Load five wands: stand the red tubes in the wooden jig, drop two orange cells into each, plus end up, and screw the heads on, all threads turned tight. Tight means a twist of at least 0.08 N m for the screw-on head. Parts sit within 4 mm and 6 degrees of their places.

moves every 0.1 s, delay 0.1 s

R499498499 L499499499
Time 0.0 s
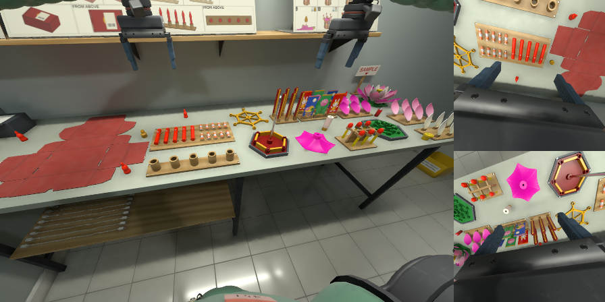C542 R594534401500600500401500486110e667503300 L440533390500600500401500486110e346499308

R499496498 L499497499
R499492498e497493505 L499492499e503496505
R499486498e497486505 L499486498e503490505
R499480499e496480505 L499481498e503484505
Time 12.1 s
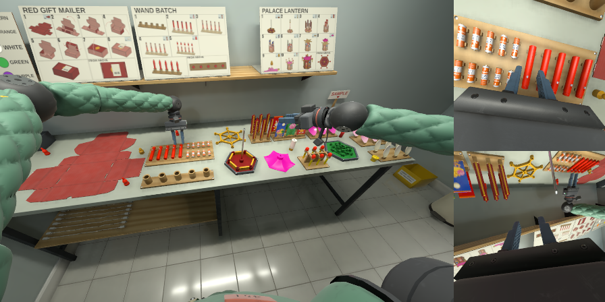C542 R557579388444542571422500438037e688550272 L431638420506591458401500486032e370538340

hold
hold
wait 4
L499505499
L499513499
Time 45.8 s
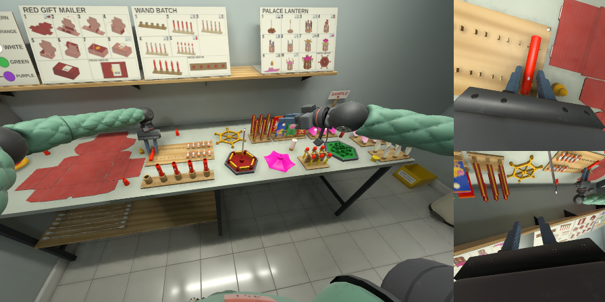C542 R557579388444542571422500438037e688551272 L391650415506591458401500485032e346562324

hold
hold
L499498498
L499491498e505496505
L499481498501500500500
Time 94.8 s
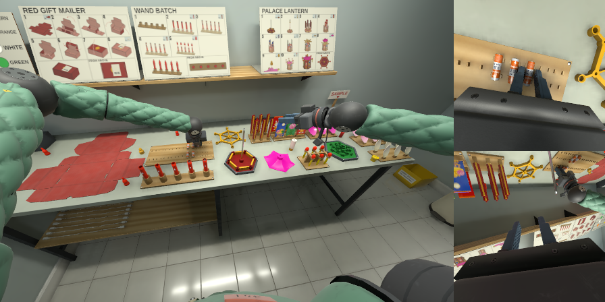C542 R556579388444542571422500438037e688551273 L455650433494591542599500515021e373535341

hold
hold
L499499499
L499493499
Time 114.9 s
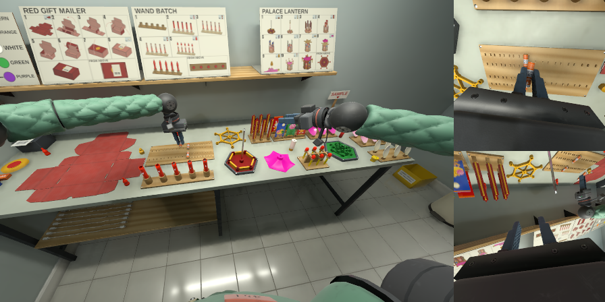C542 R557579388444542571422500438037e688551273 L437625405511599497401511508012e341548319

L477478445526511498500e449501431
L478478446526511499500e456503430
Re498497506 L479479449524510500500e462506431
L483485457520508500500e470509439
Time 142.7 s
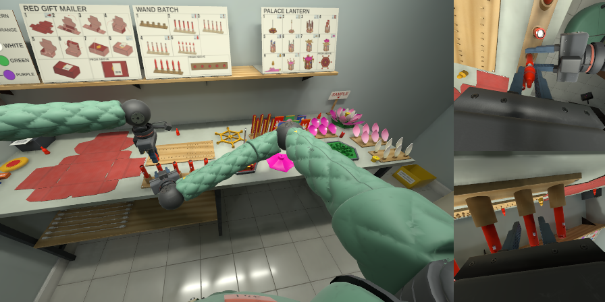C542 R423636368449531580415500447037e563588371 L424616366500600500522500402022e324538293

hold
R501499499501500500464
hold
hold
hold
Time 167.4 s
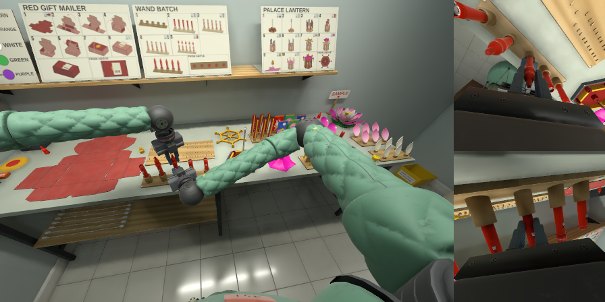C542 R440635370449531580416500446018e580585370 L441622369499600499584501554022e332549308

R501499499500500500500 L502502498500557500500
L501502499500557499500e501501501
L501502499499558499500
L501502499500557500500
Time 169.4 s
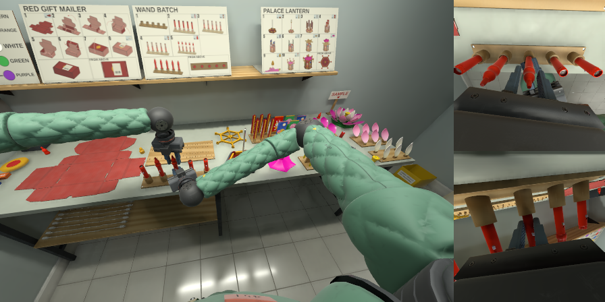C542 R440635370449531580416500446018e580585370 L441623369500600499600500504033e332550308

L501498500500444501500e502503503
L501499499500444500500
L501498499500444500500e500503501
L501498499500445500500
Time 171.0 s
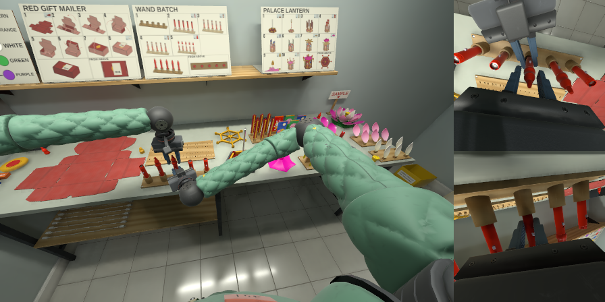C542 R440635370449531580416500446018e580584370 L441623369500600500402500478033e332552308

L501498499500444500500e502503503
L501499499500444500500
L501498499500444500500e501503502
L501499499500444500500
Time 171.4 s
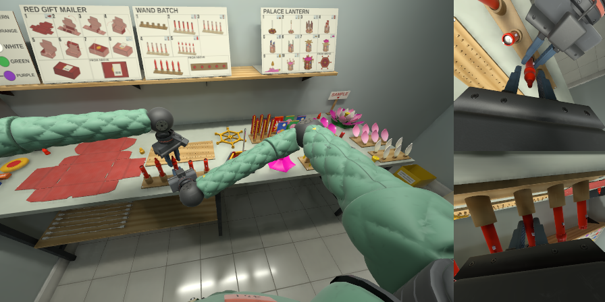C542 R440636370449531580416500446018e580585370 L441623369500600500450500413033e332553308

L501499499500454500497
L501499499500475500500
hold
L501498499500500501497
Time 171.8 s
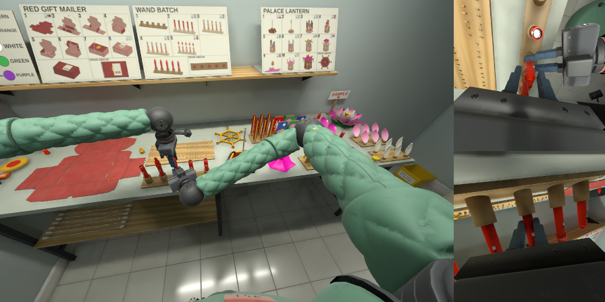C542 R440636370449531580416500446018e580584370 L441623369500600500511500401030e332554307

hold
L502498499501500500497
hold
L501499499500500500497
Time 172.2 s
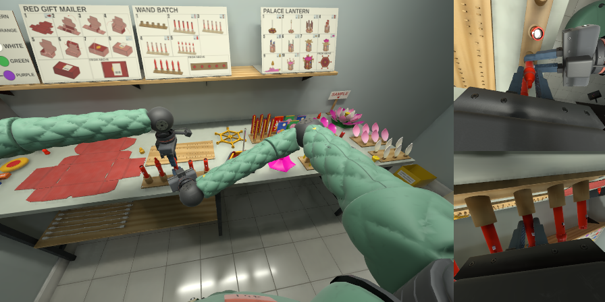C542 R440636370449531580416500446018e580585370 L441623369500600500511500401024e332554307

hold
L501499500500500500497
hold
hold
L501499499500523500500e502498503
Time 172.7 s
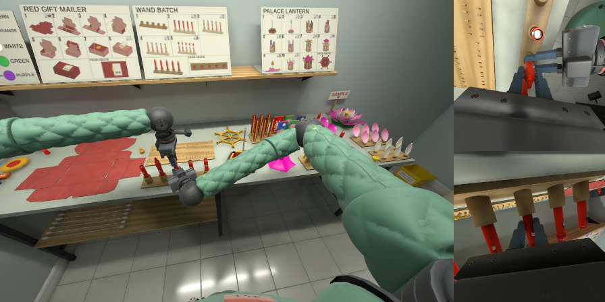C542 R440636370449531580416500446018e580584370 L441623369500600500511500401023e332554307

L501499499500546500500
L501499499500556500500e502499503
L501499499500555500497
L501499500501556500500e502499502
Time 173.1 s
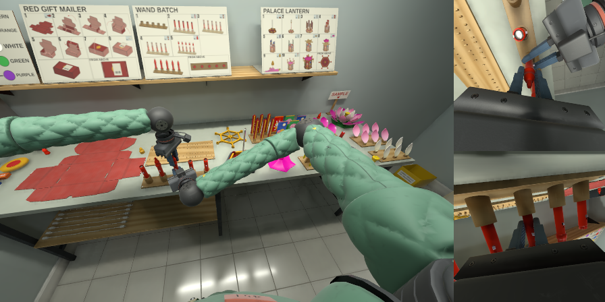C542 R440636370449531580416500446018e580585370 L441623369500600500459500409022e332553307

L501499500501556500500
L501499500500557500500
L501499500500556500500e503501503
L501499500500557500500
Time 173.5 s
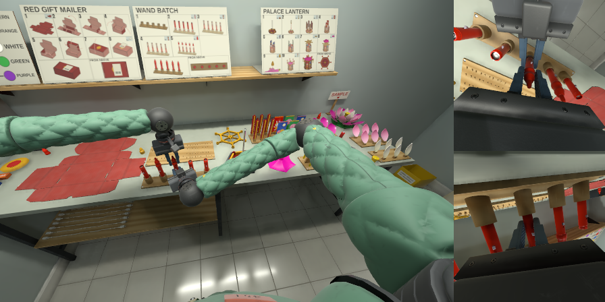C542 R440636370449531580416500446018e580585370 L441624369500600500405500468022e332553308

L501499499501555500500e502500502
L502499499501556500500
L502499500500557500500e503500504
L502499500500555500500
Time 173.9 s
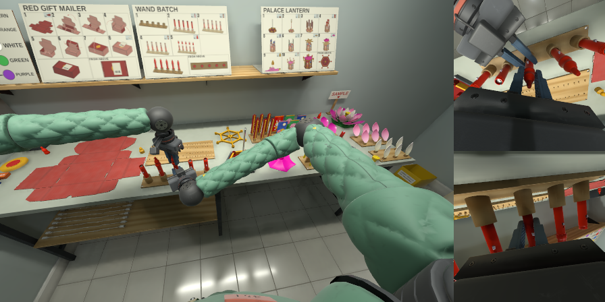C542 R440635370449531580416500446018e580584370 L441623369500600500413500549022e332551308

L502499500500557499500e503499503
L502499499500556499500
L502499499500557500500e502500503
L502499499501556500500
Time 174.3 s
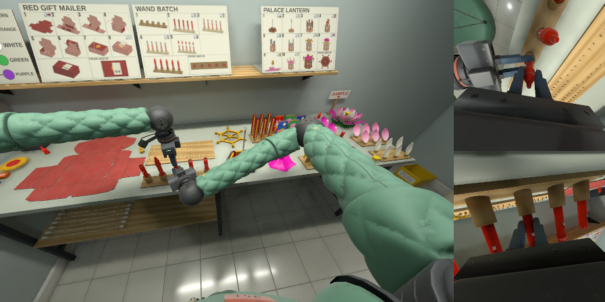C542 R440634370449531580416500446018e580584370 L441622369500600499477501597022e332549308

L502499499501555500500
L501499499500557500500e501500502
Re502501500 L501499499500556500500
L502499499500556500500
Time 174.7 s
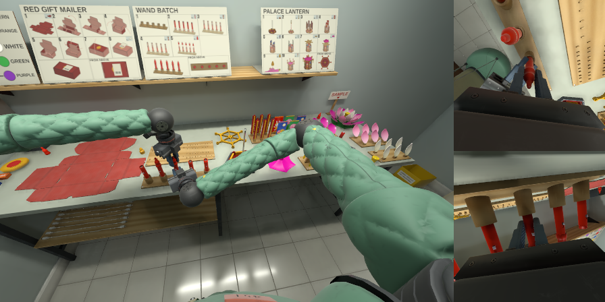C542 R440636370449530580416500446018e580585370 L441624369500600500556500583022e332550308

L501499499500557500500e503502503
L501499500500556500500
L501499500500557500500e501501502
L501499499500557500500
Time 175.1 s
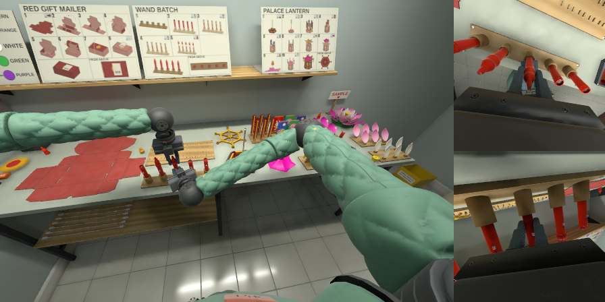C542 R440635370449531580416500446018e580585370 L441624369500600500599500515023e332549308

L501499499500557500500e501499502
L501498499500555500500
L501498499500541500507
L501499499500518500507
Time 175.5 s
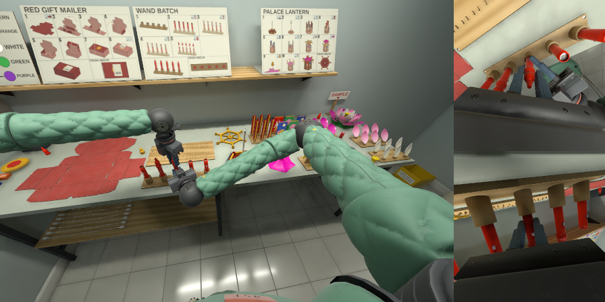C542 R440636370449531580416500446018e580586369 L441625369500600500578500438023e333549308

hold
L501499499500501500500
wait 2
R501499500500499500518 L501499499500500500517
hold
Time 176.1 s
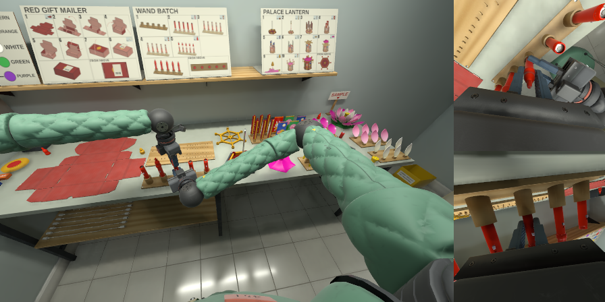C542 R440636370449531580415500447018e580586370 L441625369500600500568500426023e332549308

hold
hold
R502497496 L501495499
R507494489 L501487499
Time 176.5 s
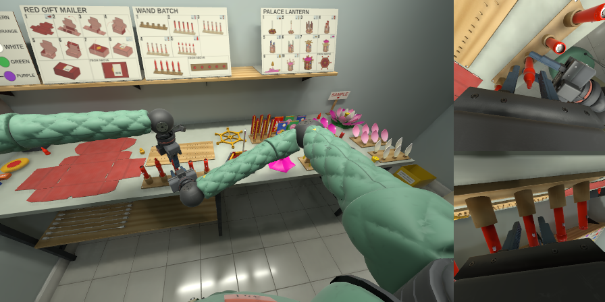C542 R440637370449531580416500446036e581585369 L441625369500600500568500426040e332550308

R516491479 L501477499
R529487467e517501497 L501466499500498500500e501485500
R540487460e524500495 L499462498500492500500
R549490461500501500500e534502492 L495469498500482500500
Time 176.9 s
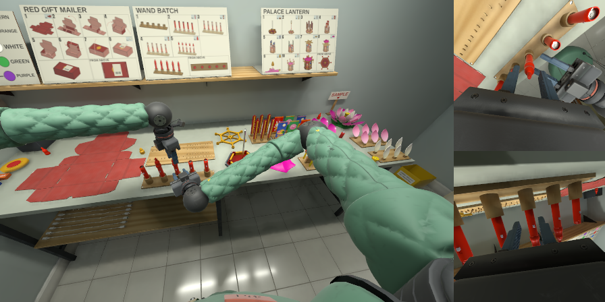C542 R446633362448531580416500446036e585586368 L441616368500600500568500427040e332545307

R549494467e537502490 L491480497500472500500
R538497477e530501491 L487489496500460501500
R524498486e521499494 L484490496500452501500
R511498493 L482490495500447500500
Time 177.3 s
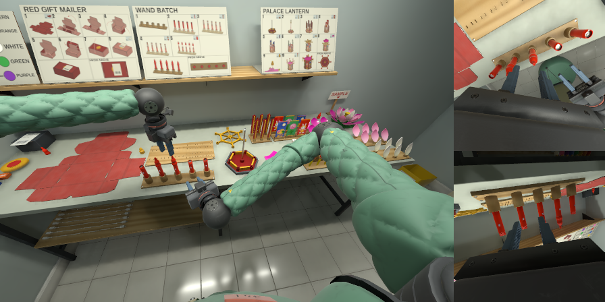C542 R464630349449531580416500446036e598586365 L436606368500600500591500459040e329540303

L482490494500446500500
R501499499 L482490494500445500500e491497486
L483489494500445500500e493494487
R502499499 L483488494500444500500e492496486
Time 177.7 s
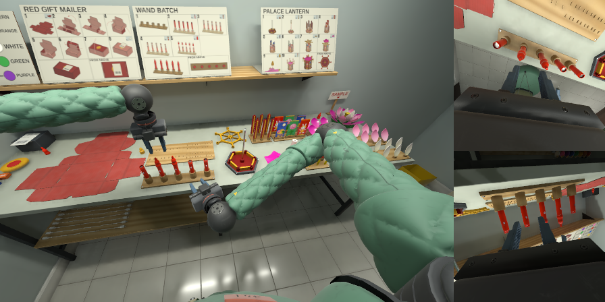C542 R467630347449531580416500446036e600586365 L428603366500600500593500536040e324539296

L483489494499445500500e493498487
L482489495500444500500e493496486
L482489495500444500500e493498486
L482489495500444500500e493498486
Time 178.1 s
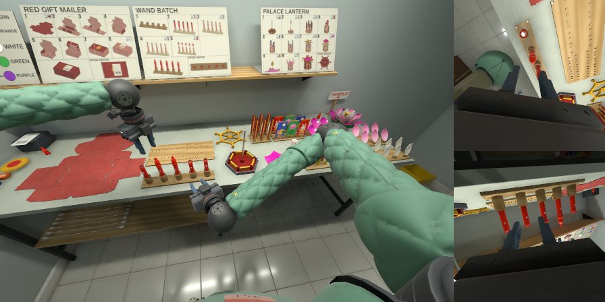C542 R467630347449531580416500446036e600586365 L420599364500600500537500593040e320536288

L482489495500444500500e494499487
L483489494499445501500e494499488
L483490494499445500500e495499488
L482489495500444500500e494499486
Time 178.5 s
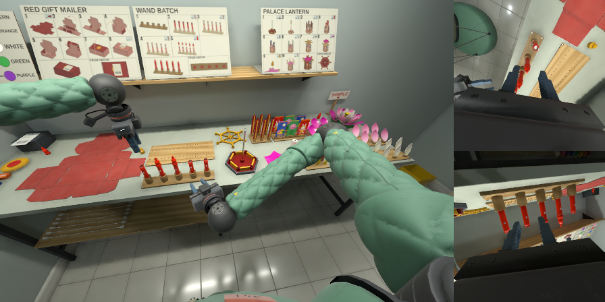C542 R467630347449531580416500446036e601586365 L413595362500600500457500590040e316535281

L482489495500444500500e494499486
L483489494500446500500e496498488
L483490494500448501500e496497488
L486491495500455501500
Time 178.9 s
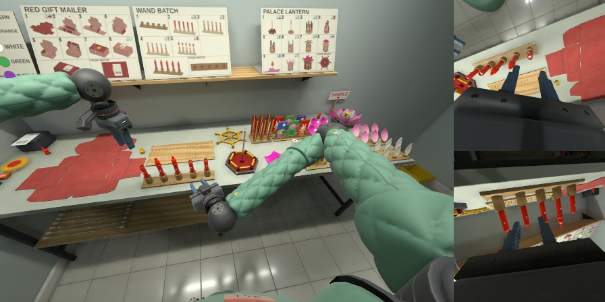C542 R467630347449531580416500446036e601586365 L405591360501600500405501531040e313534273

L489492496500464500500
L494494497500476500500
L497496498500485500500
L499498499500494500500
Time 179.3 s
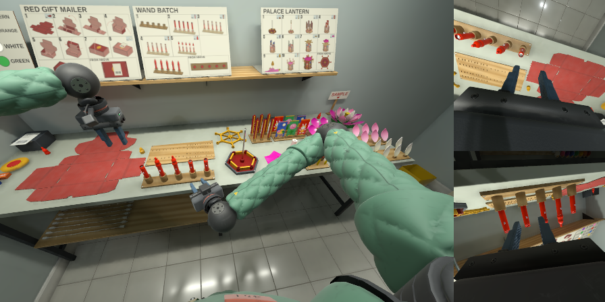C542 R467630347449531580416500446036e601586365 L399588359500600501403500477040e312534268

hold
hold
hold
B501503500
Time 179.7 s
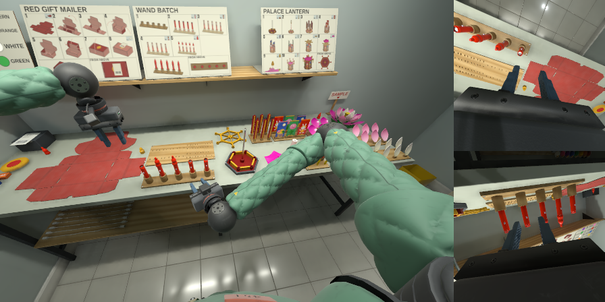C542 R467630347449531580415500447036e601586365 L399588359500600500404500472040e311534268

B503511500
B505522500
B507532501
L497500499 B509540501
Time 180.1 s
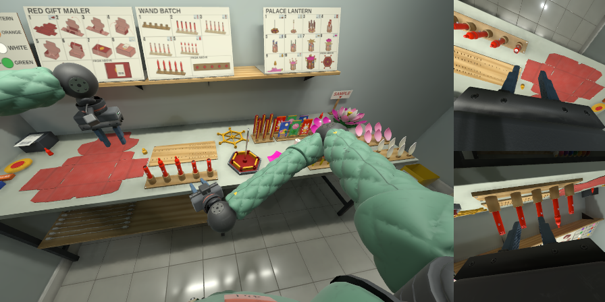C542 R466630347449531580416500446036e600586365 L398587359500600500404500472040e311534267

B511546501
B512550501
B512552501
B512551501
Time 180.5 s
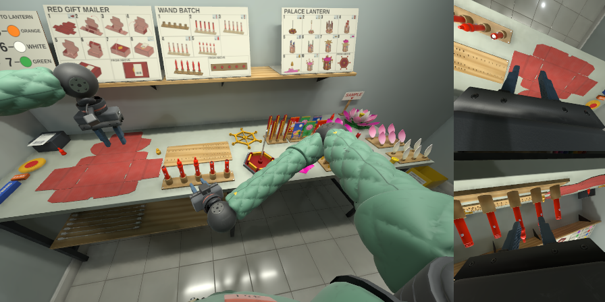C542 R467630347449531580416500447036e603586364 L398588359500600500404500472040e314534267

B511547501
R502499499500500501500 B509541501
B508535501
B506524501
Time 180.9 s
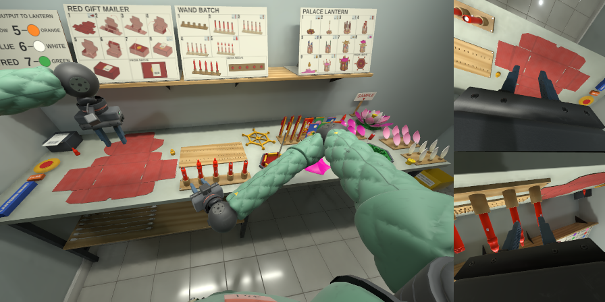C542 R468630347449531580415500447036e604586364 L399588359500600500404501472040e314533268

B504515501
hold
hold
hold
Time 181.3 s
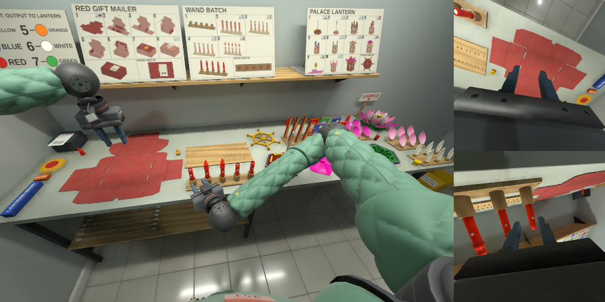C542 R468630347449531580415499447036e603586364 L400588359500600500404500472040e313533268

hold
hold
hold
hold
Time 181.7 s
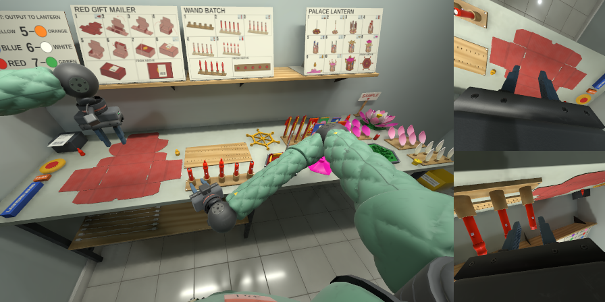C542 R467630347449531580416500446036e601586365 L399588359500600500404500472040e311534268

R502498499
hold
hold
R496501504 L493502502
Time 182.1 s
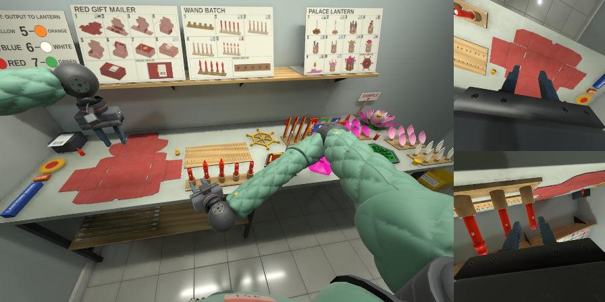C542 R467630347449531580416500446036e601586365 L399588359500600500404500472040e311534268

R492504508 L483507507501500501500
R494503506 L469513514503500502500
R498500501 L458518520504500503500
L452521522504500504500e496510492
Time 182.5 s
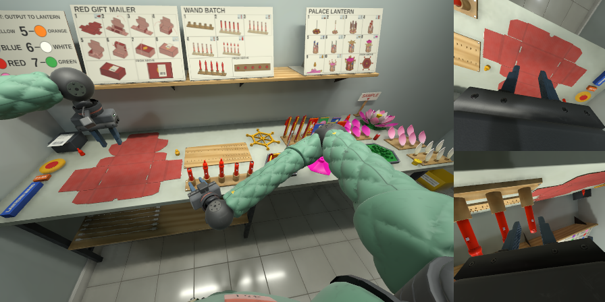C542 R465631350449531580415500447036e600587365 L389592364499600503404499472040e310536265

L448523524504500504500e497510494
L446523525505500504500e498511496
L446524525505500504500e498511497
L445523525505501504500e499508499
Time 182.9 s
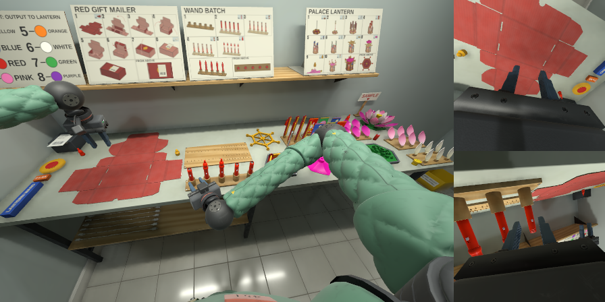C542 R465632349449531580416500447036e600587365 L367603375494599509404496472040e308541260

L445523526505501504500e500507502
L446523525505500504500
L447522525505500505500
L446522526505500505500
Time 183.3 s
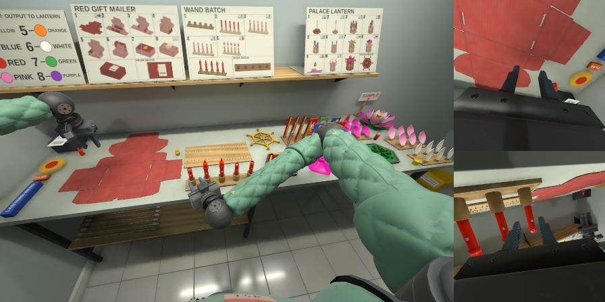C542 R465631349449531580416500447036e600587365 L343613386489598515404493472040e308544259

L445523526505500504500e504506516
L445523526505500504500
L446522525505500504500
L446522525505500504500
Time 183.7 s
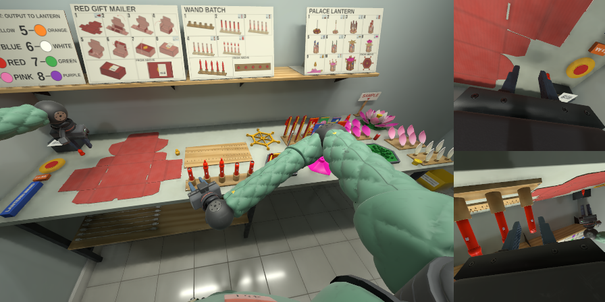C542 R465631349449531580416500447036e600587365 L320624397484597521404490472040e309547262

L447522525505500505500
L449521525505500505500e509510527
L453519523505500504500e510509528
L465513517504501503500e509508525
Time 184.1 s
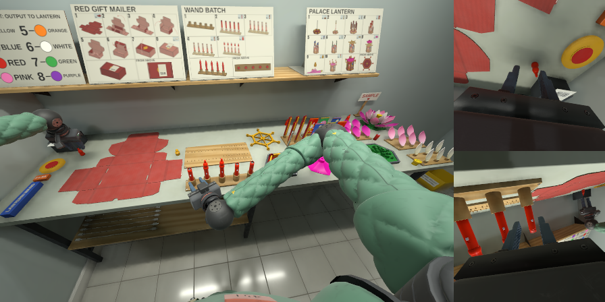C542 R465632349449531580415500447036e600587364 L297635408479594526405487471040e311552268

L477508510
L490501505502500501500
hold
L501497500
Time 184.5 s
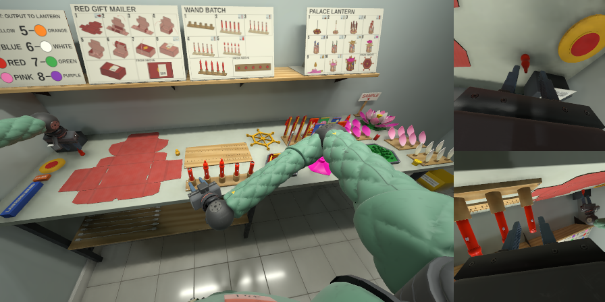C542 R466631349449531580416500447036e600587364 L289639412477593529405486472040e313553273

hold
hold
L502498505499500500500
L503500509498500499500
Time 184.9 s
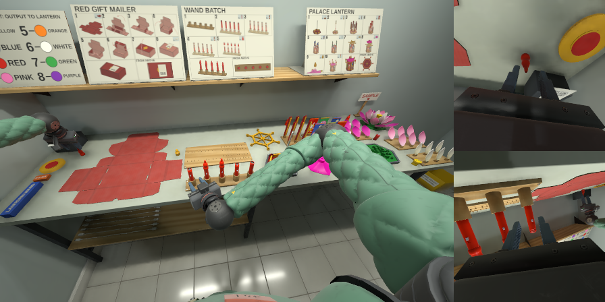C542 R465631349449531580416500447036e600587365 L288639413477593529405486472040e313553273

L503507508492500494500
L501515502485500489500
L501520500482500486500
L501520499482500486500
